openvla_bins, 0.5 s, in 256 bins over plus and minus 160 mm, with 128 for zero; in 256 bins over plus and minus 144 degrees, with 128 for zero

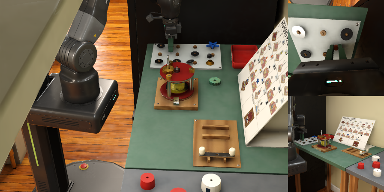R 116 -210 2052, 4 81 58, -4 -58 81, 15. Base. Camera 1041, -4 -81 -58

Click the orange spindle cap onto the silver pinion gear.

127 120 56 128 129 129 0 128 128 128
